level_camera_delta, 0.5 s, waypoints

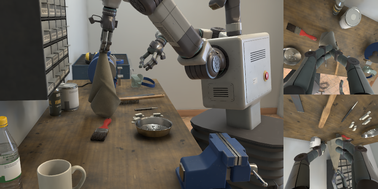R 14 252 1445, -54 71 -45, 64 0 -77, 24, tips 0 -21 145, 12 20 147, -12 20 147. L -168 144 1252, -20 98 7, -33 -13 93, 0, tips 0 7 146, 12 -4 148, -12 -5 147. Camera 453, 0 27 96, 100 -1 0

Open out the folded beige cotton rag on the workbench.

R500500500500500500501t500500500i500500500m500500500 L500500500500500500501t500488494i500511495m500509496
